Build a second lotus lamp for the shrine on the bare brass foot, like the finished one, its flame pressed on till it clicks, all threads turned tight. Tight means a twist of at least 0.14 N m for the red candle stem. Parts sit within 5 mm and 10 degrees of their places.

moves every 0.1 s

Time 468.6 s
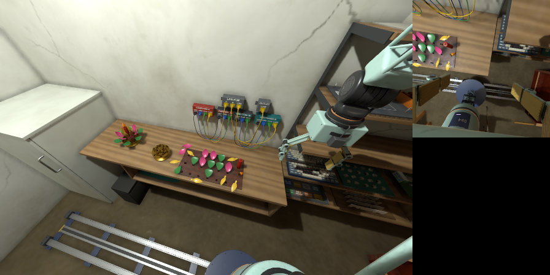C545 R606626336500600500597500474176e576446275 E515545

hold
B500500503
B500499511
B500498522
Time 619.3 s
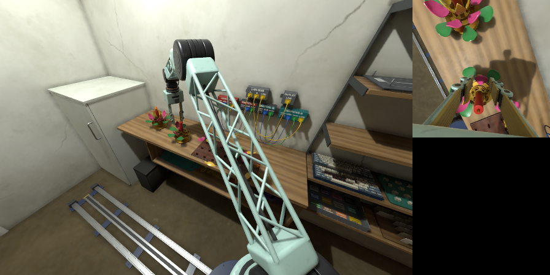C537 R444634488501600501587499550050e489517384 E480537

R506468497500501500500
R510469496500502500500
R514472493499503500500
R518474492499504500500
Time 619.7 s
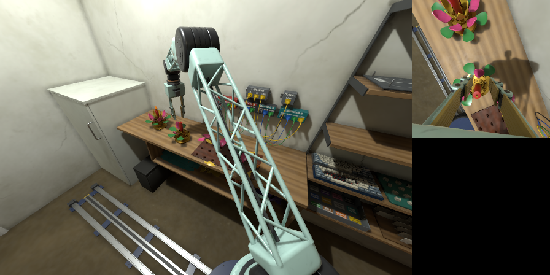C537 R448622486500600501588499547050e492510380 E480537

R523479490499505500500
R527482488499506500500
R532487486499508500500
R536491484498509499508
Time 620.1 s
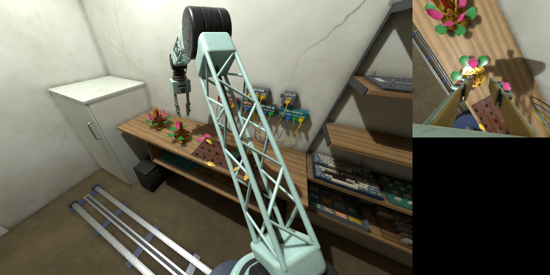C537 R460615481500600501592500538050e499500375 E480537

R539496482498510499500
R541500482498511500500
R545503480499512500500
R547506480498513500500
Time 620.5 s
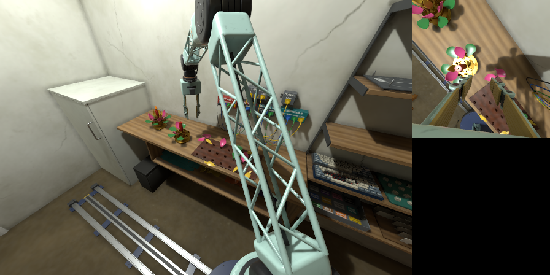C537 R478616473499600500597501523058e509489369 E480537

R549509478498514499500
R552512478498515499500
R553514476498515499500
R555516476498515499500
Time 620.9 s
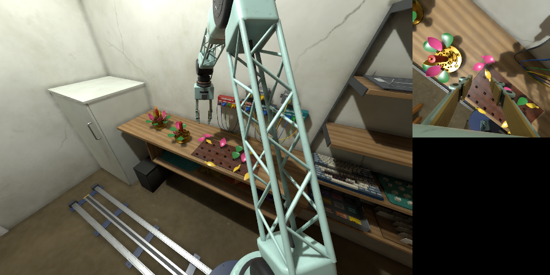C537 R499621464499600499600502502058e520482363 E480537

R555518476498516499500
R555518476498516499500
R555519477498516499500
R554519476498516499500
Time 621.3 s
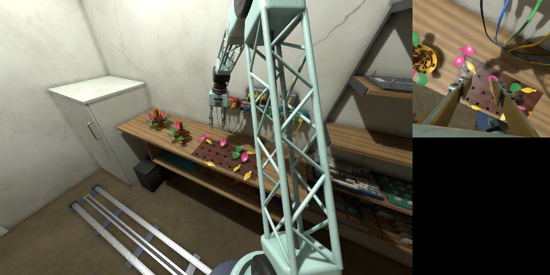C537 R519628455498600498598502481058e532477360 E480537

R555519475498516499500
R555519476498515498500
R555519476498513498500
R552520478498511499500
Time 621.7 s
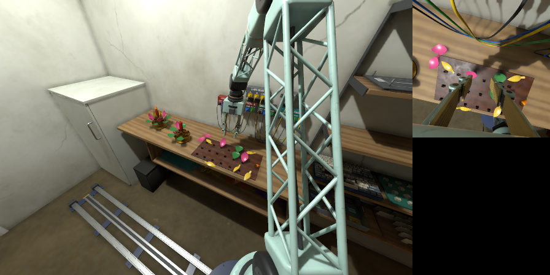C537 R544637443497600496591502459058e544475358 E480537

R546522480499509499500
R538524483499506498500
R526526488499503498500
R517526493
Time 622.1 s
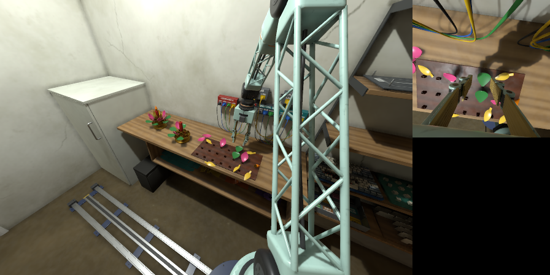C537 R558647437496600496587501452058e553476359 E480537

R508521496
R503513499
R500507500
R500504500
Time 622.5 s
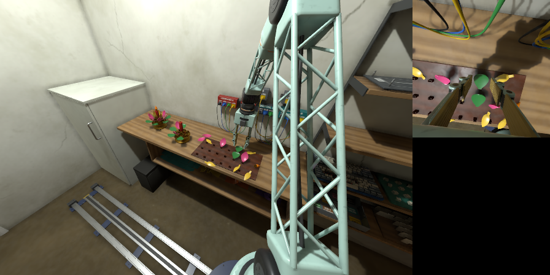C537 R560653436497600495588500452058e555479362 E480537

R500502500
hold
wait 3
R500502500500501500500
R499505500
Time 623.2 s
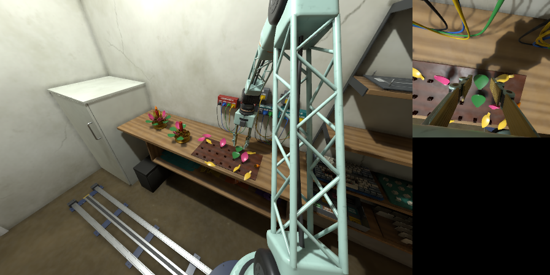C537 R560653436497600496587500451058e554480363 E480537

R499510500500501499500
R500513500
R500513500
R501509500
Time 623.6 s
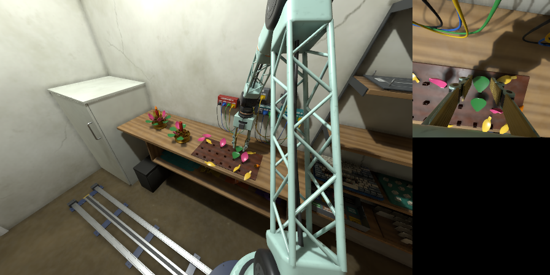C537 R559658436498600495587499451058e554482366 E480537

R500505500
R500503500
hold
hold
R500500500500500500481
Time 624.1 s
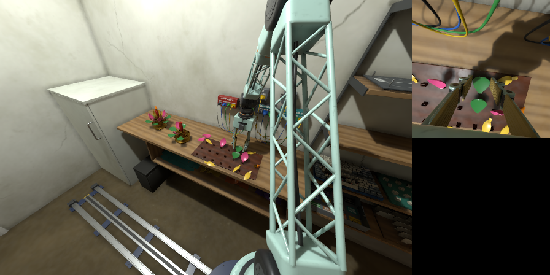C537 R559659437498600496587499451058e554483366 E480537

hold
hold
hold
hold
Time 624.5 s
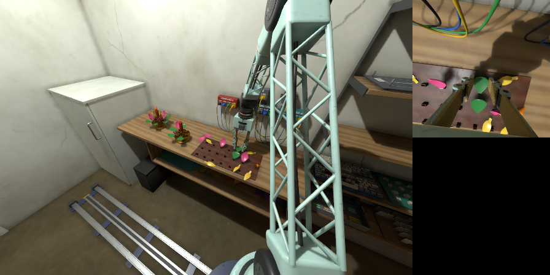C537 R559659437498600496587499451044e554483366 E480537

hold
hold
hold
R500501500500500500495
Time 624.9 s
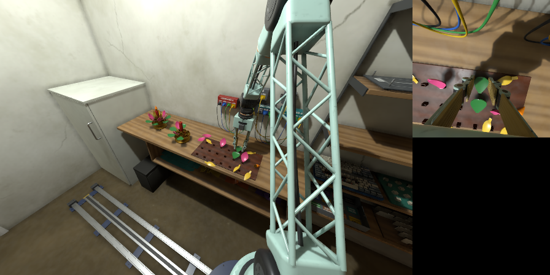C537 R559659437498600496587499451042e554483366 E480537

R500500500
R500498500
R500496500
R500494500
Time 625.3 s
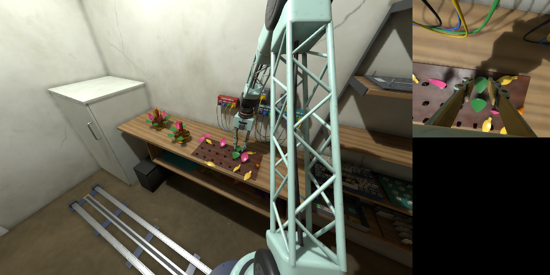C537 R559658436498600496587499451041e554482366 E480537

R500493500
R500495500500500500508
hold
R500500500
hold
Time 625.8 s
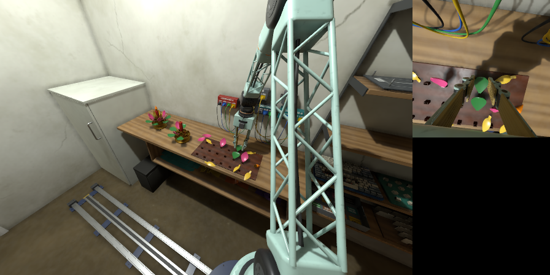C537 R559657436498600496587499451041e554481365 E480537

hold
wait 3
R500494500
R500487500
R496479502
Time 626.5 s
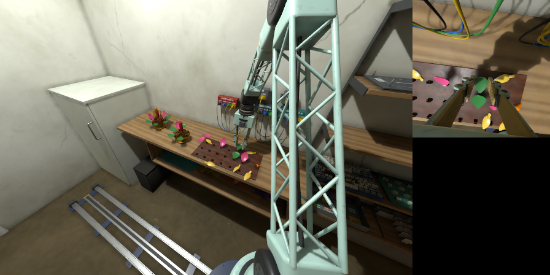C537 R559653437498600496587500450041e554480363 E480537

R490477505500501500500
R480476512499502500500
R470479518500503500500
R458485524500505499500
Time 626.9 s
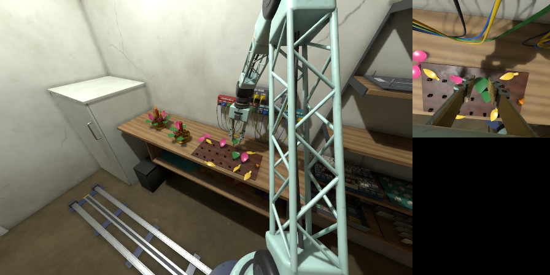C537 R550644442499600496585499447041e549477360 E480537

R450488528501508499500
R445491531501510499500
R444492531502510499500
R444493532503511500500
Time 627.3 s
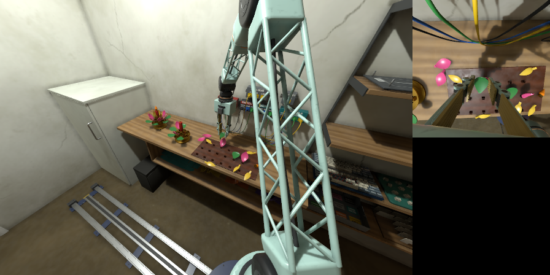C537 R528640454502600496577496436041e537481365 E480537

R444494532503511500500
R444494531503511500500
R443494531503511500500
R443493532504512500500
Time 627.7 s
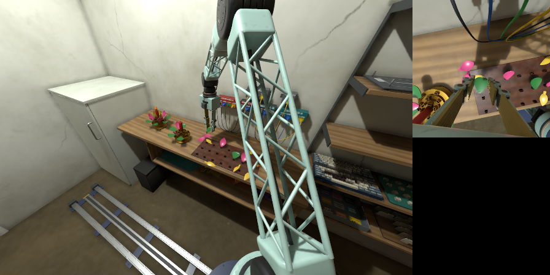C537 R505637468503600498565497424041e523488370 E480537

R444493532504512501500
R445494532504511501500
R447497531503509501500
R453502527503507501500
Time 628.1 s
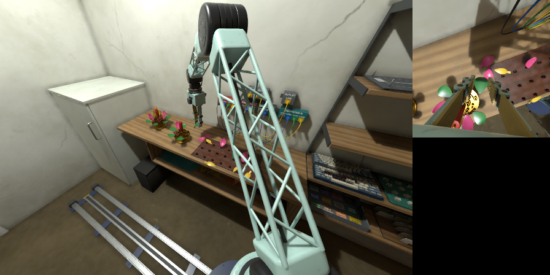C537 R483635480504600501553498415041e511498377 E480537

R461507522503504501500
R473514516503502501500
R482519511502501501500
R492519505
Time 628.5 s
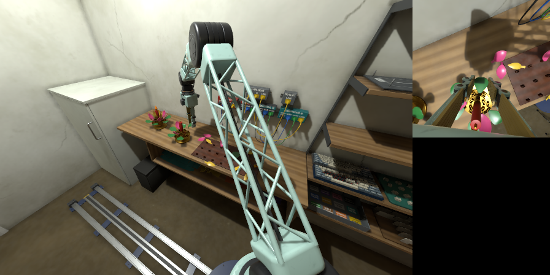C537 R472640486505600502550499414041e503507382 E480537

R498514502
R501509500
R501505500
R501502500
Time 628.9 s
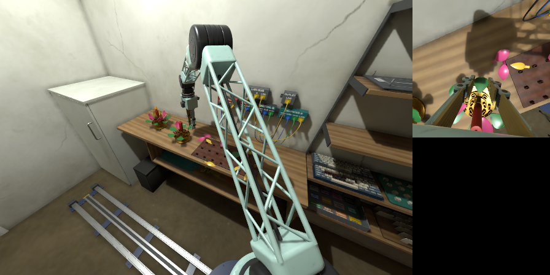C537 R472644486504600503550501414041e502508383 E480537

hold
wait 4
R500500500500501500500
R500502499
R500504499
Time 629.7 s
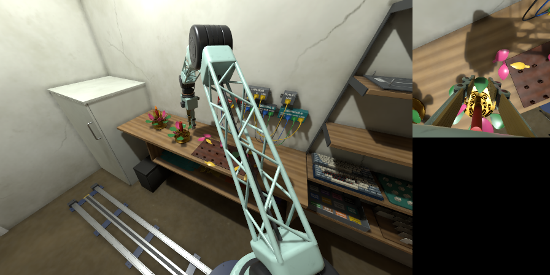C537 R472644486504600503550501413041e503508383 E480537

R500506500
R500506500
R500506500
R500506500
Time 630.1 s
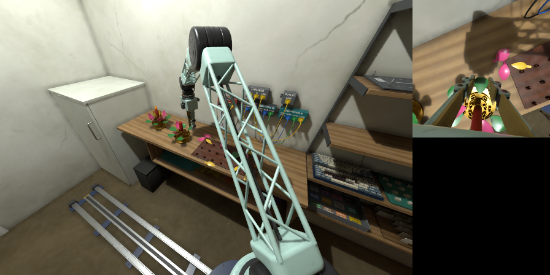C537 R472647486504600503550501413041e502509384 E480537

R500506500
R500506500
R500504500
hold
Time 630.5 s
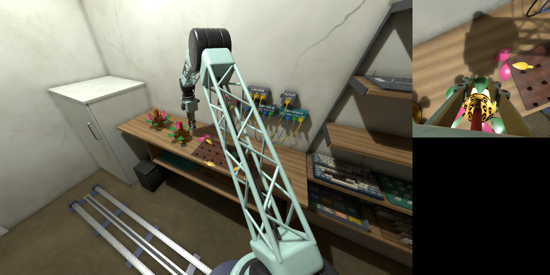C537 R472649486504600503550501413041e502510384 E480537

R500501500
hold
hold
R500500500500500500515
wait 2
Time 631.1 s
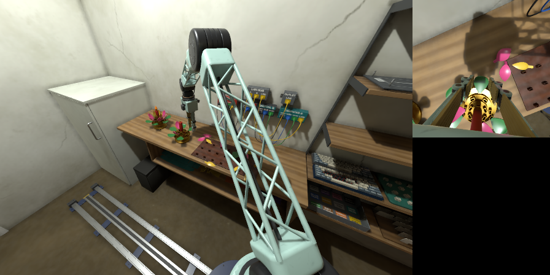C537 R472649486504600503550501413054e502510384 E480537

hold
hold
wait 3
R500493500
R500486500
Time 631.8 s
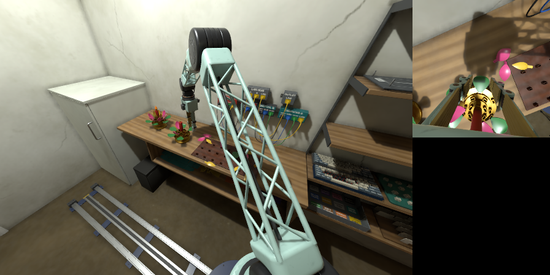C537 R472647486504600503550501413056e502510384 E480537

R500478498
R502477497
R508477492
R516481486500499500500
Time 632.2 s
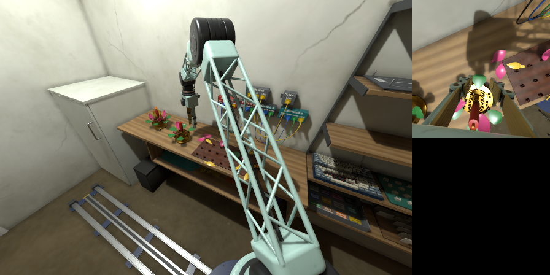C537 R474638484504600503550501413056e504505380 E480537

R526486478499497501500
R535489471499496501500
R543495466498494500500
R546497461497492500496
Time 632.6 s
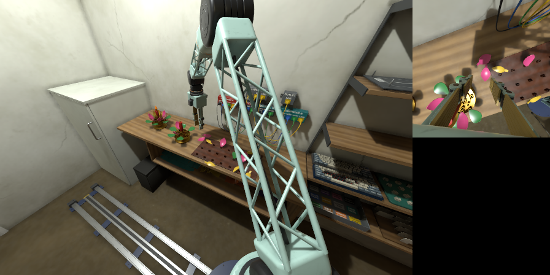C536 R489635472502600503556502417056e512492372 E480537

R549500461496491500500
R550501460496490500500
R549501460496490499500
R549501460496490499500
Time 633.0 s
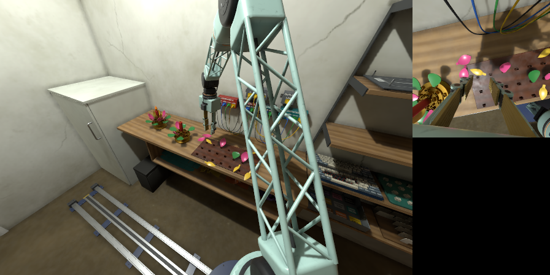C537 R509635455501600501567500426052e524481363 E480537

R549501460496490500500
R550502461496490500500
R549502461497490500500
R549501461497490500500
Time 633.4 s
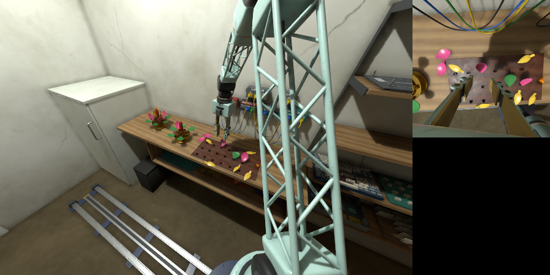C537 R529636439499600499577500436052e535473354 E480537

R550501460497490500500
R549501460496491500500
R548502461496492499500
R546504463497492499500
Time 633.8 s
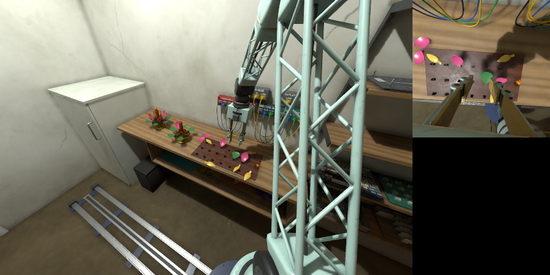C537 R549637423498600497585500447052e546466346 E480537

R542509467498494499500
R535513472498496499500
R525518481
R516520488
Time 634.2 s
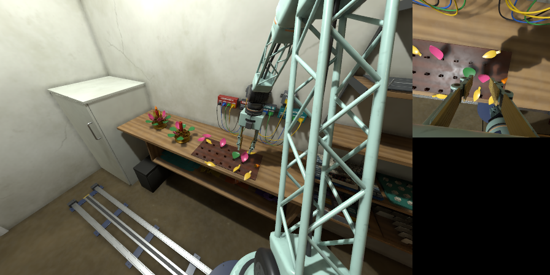C537 R561642412498600496587500451052e554465342 E480537

R507518494
R503514498
R500508500
R500504501
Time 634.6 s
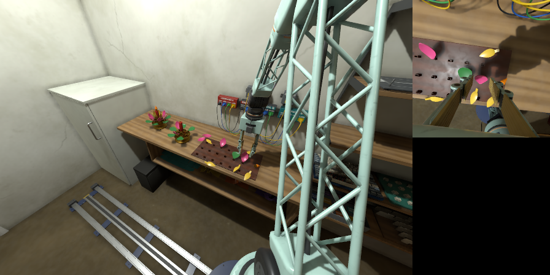C537 R563647411499600495587499451052e555467346 E480537

hold
hold
R500501500
hold
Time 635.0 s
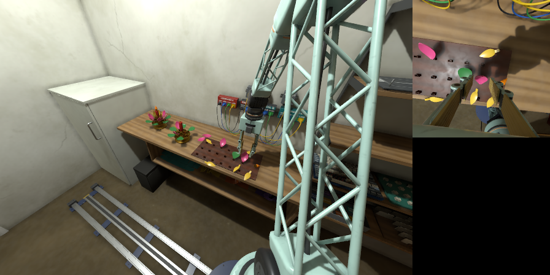C537 R563648411499600495587498451052e555467347 E480537

hold
hold
R500502500
R501505499
R501510499
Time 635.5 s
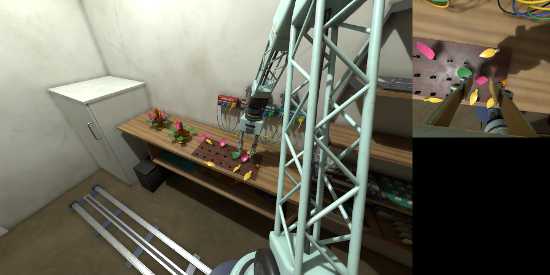C537 R563649411499600495587498451052e555468347 E480537

R500513500
R500512501
R500509500
R500505499
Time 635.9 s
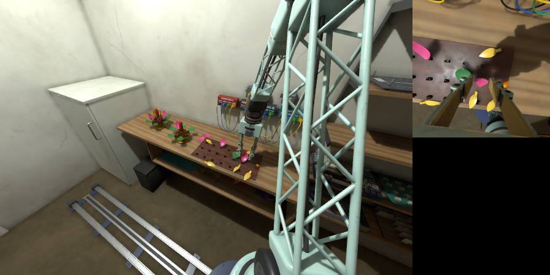C537 R563653411499600495587498451052e556470351 E480537

R500504500
hold
hold
R500500500500500501481
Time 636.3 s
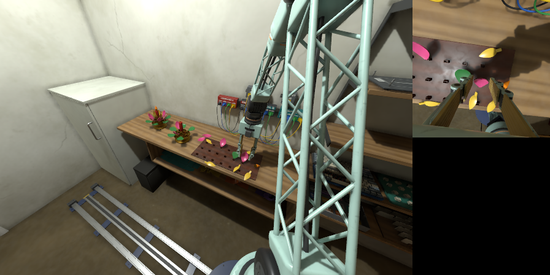C537 R563654411499600495587498451052e556471351 E480537

hold
R500500500
hold
hold
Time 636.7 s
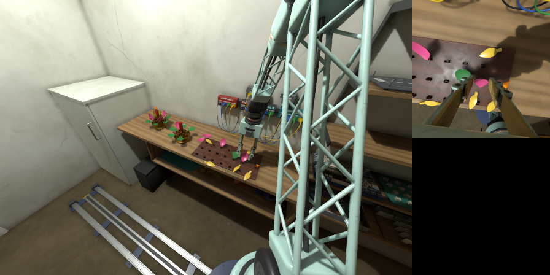C537 R563654411498600495587499451045e556471351 E480537

hold
hold
hold
hold
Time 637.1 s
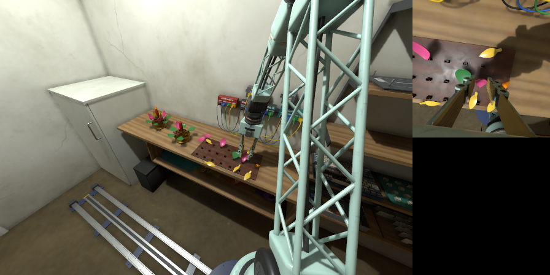C537 R563654411498600495587499451036e556471351 E480537

hold
R500494499
R500487500500500500497
R500481500
R499479501499500500497
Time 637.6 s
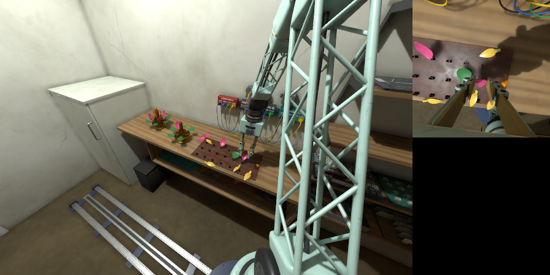C537 R563650411498600495587499451036e556468348 E480537

R493476505499500500497
R486475511
R477478518
R468483524
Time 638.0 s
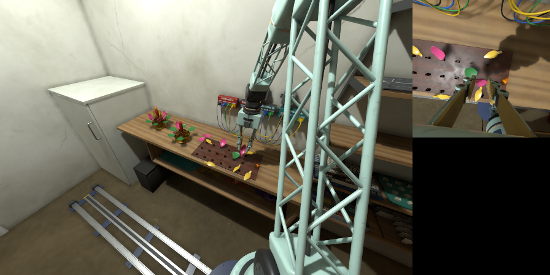C536 R558640415499600495587499451036e552465344 E480537

R459488531500500500500
R452491535501499500500
R449493538502499500500
R448494538
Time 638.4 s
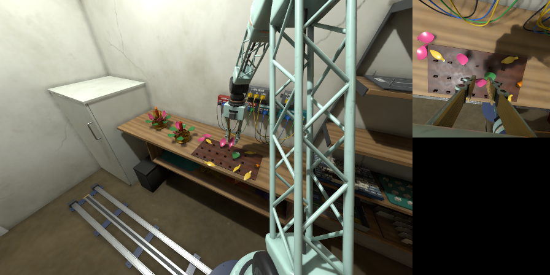C537 R540635429501600494587496451036e542469349 E480537

R448494539
R448494539503500502500
R448494539
R448494539503500501500
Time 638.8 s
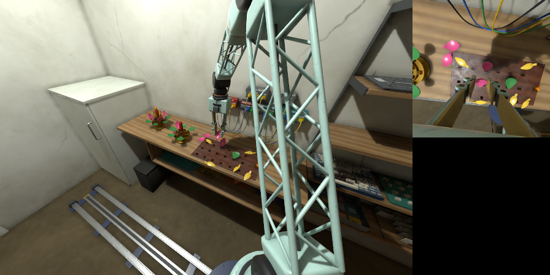C537 R519632445501600496587497451036e531475356 E480537

R448495539503500501500
R448494539
R448494539
R448494539503500502500
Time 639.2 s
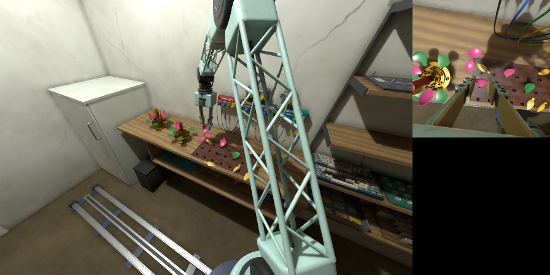C537 R498629460502600497587497451036e519484365 E480537

R448495539
R448495539
R449497539503500501500
R452498537
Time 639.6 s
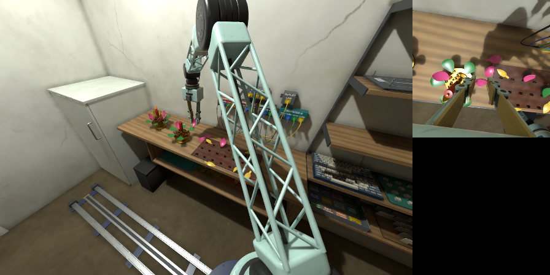C537 R477627476502600498587498451036e508496374 E480537

R458503532
R466509527
R475516519
R484519513
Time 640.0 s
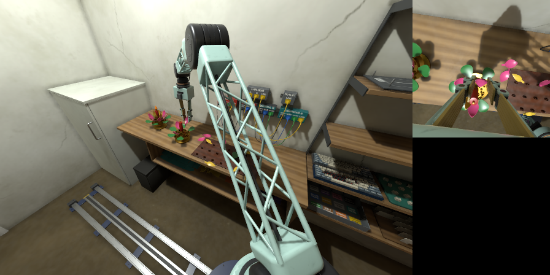C537 R462629487502600499587498451036e499509382 E480537

R493518507
R498514503
R501510500
R501505500501500501500
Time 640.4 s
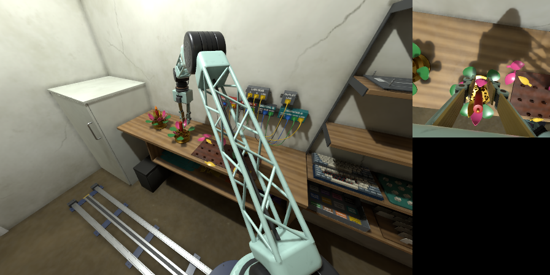C537 R460635489501600500587499451036e498512384 E480537

hold
hold
R500501500
hold
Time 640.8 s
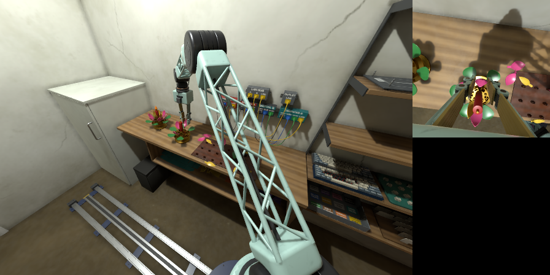C537 R460636489500600501587500451036e498511384 E480537

hold
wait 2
R500500500500499499500
R499501500500499497500
R499503500
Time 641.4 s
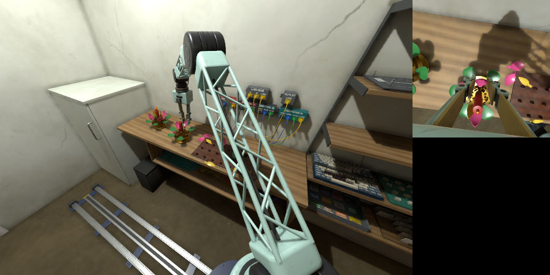C537 R460636489501600501588499452036e498512384 E480537

R500504500
R500504500
R500504500
R500504500
